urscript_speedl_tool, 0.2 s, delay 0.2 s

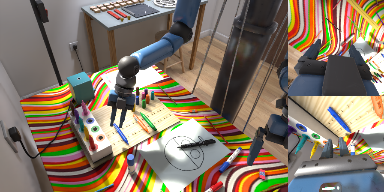R -103 615 521, -23 89 -39, 97 24 -3, 23. L 314 462 256, -15 94 -31, -91 0 42, 94. Base. Camera 711, 0 67 74, 100 0 0

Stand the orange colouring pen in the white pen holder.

speedl(in_tool([0.037, 0.073, -0.011, -0.11, 0.61, -0.40]), a=5) # right
rq_move(191) # right
speedl(in_tool([0.000, 0.000, 0.000, 0.00, 0.00, 0.00]), a=5) # left
rq_move(0) # left
set_base([0.000, 0.000, 0.00])
